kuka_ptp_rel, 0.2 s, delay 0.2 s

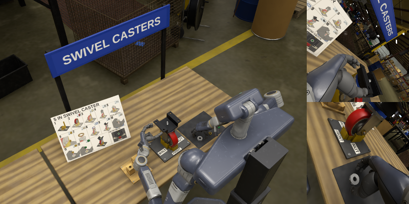R joints 77 76 -128 123 31 -36 38, 353 -175 24, 0 0 -100, 82 57 0, 48, tips 15 15 125, 23 78 125, 6 78 125, -10 40 66, -22 39 59. L joints 88 37 -97 103 112 -37 19, 470 98 204, 3 -100 0, -100 -3 10, 70, tips 15 -4 124, 24 -89 126, 7 -89 125, -10 -40 66, -21 -39 59. Torso joints 572. Base. Camera -310 731 1472, 55 -43 -72, -63 -78 -1

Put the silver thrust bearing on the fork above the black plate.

R: PTP_REL {A1 -0.04, A2 0.04, A3 0.02, A4 -0.04, A5 0.07, A6 0.04, A7 0.00}
R: GRIP(43.0)
R: SET_thumb({thumb_x 0.3, thumb_y 4.4, thumb_z 0.3})
R: SET_index({index_x 0.0, index_y -4.0, index_z 0.0})
R: SET_middle({middle_x 0.0, middle_y -4.5, middle_z 0.1})
L: PTP_REL {A1 -0.08, A2 0.02, A3 0.04, A4 -0.03, A5 -0.01, A6 0.03, A7 0.04}
L: GRIP(69.5)
